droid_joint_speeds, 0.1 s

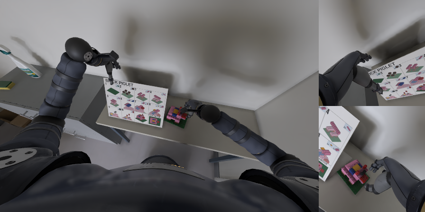R joints 20 43 -49 126 15 -74 61, 440 -137 934, 2 13 -99, 100 4 2, 46, tips 15 16 124, 23 77 125, 6 78 125, -10 40 66, -21 39 60. L joints 35 42 -17 117 40 -98 31, 535 282 1111, 0 0 -100, -100 0 0, 96, tips 15 12 123, 21 -106 124, 4 -106 125, -13 -107 122, -28 -104 102. Torso joints 812. Base. Camera 118 6 1508, 52 5 -85, 9 -100 0

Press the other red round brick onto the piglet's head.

[-0.14, -0.36, 0.06, -0.30, -0.49, -0.36, 0.65, 0.52, 0.000, 0.000, 0.000, 0.000, 0.000, 0.000, 0.000, 0.000, 0.000, 0.000, 0.000, 0.000, 0.000, 0.000, 0.000, -0.01, 0.00, 0.00, 0.01, 0.00, 0.00, 0.00, 0.00, 0.000, 0.000, 0.000, 0.000, 0.000, 0.000, 0.000, 0.000, 0.000, 0.000, 0.000, 0.000, 0.000, 0.000, 0.000, 0.003, 0.000, 0.000, 0.00]
